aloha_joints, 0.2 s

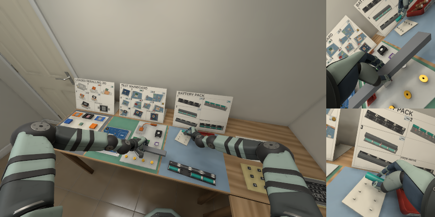R joints 80 36 59 85 5 37 -20, 628 -150 66, 34 48 -81, 88 -47 9, 5, tips 13 26 104, 13 51 104, 6 37 56, -8 34 50. L joints 102 41 39 113 8 28 -52, 486 135 86, 0 -19 -98, -95 30 -6, 24, tips 13 -17 104, 18 -54 106, 4 -54 105, -11 -53 103. Torso joints 806. Base. Camera 140 4 745, 74 3 -67, 4 -100 0
[1.777, 0.718, 0.681, 1.976, 0.147, 0.497, -0.899, 0.30, 0.013, -0.017, 0.104, 0.018, -0.054, 0.106, 0.004, -0.054, 0.105, -0.011, -0.053, 0.103, 1.394, 0.629, 1.036, 1.489, 0.086, 0.646, -0.352, 0.07, 0.013, 0.026, 0.104, 0.013, 0.051, 0.104, 0.006, 0.037, 0.056, -0.008, 0.034, 0.050, 0.806, 0.000, 0.000, 0.000]

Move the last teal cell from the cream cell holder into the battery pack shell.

[1.782, 0.720, 0.682, 1.980, 0.152, 0.496, -0.896, 0.11, 0.015, -0.052, 0.091, 0.018, -0.037, 0.100, 0.003, -0.044, 0.101, -0.010, -0.048, 0.101, 1.420, 0.743, 1.004, 1.714, 0.028, 0.732, -0.434, 0.00, 0.014, 0.040, 0.099, 0.015, 0.037, 0.099, 0.006, 0.037, 0.054, -0.008, 0.034, 0.048, 0.804, 0.000, 0.000, 0.000]
